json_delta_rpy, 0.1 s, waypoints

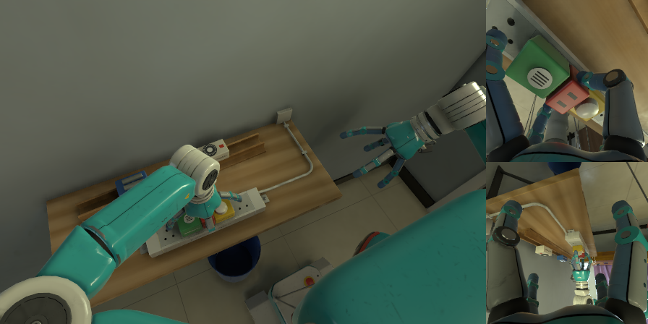R 316 -100 986, 22 57 -79, -45 78 43, 126, tips 0 -73 123, 72 0 123, 0 72 123, -72 0 123. L 392 277 901, 2 0 -100, 100 -5 2, 39, tips 0 24 121, 84 0 115, 0 -28 121, -88 0 114. Base. Camera 129 325 1551, 46 -26 -85, -45 -89 2

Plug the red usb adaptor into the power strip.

{"right": {"position": {"x": -0.2, "y": -0.4, "z": 0.6}, "rotation": {"roll": -0.7, "pitch": 0.0, "yaw": 0.4}, "middle": {"middle_x": 0.0, "middle_y": -0.1, "middle_z": 0.0}}, "left": {"position": {"x": -0.9, "y": 0.5, "z": -2.1}, "rotation": {"roll": 0.4, "pitch": 0.6, "yaw": 0.3}, "grip": 0.19, "thumb": {"thumb_x": 0.0, "thumb_y": -18.8, "thumb_z": -8.9}, "index": {"index_x": 4.0, "index_y": 0.0, "index_z": -2.0}, "middle": {"middle_x": 0.0, "middle_y": 29.2, "middle_z": -14.0}, "ring": {"ring_x": -3.0, "ring_y": 0.0, "ring_z": -2.0}}, "base": {"forward": 0.2, "left": 0.0, "turn_left": 0.0}}
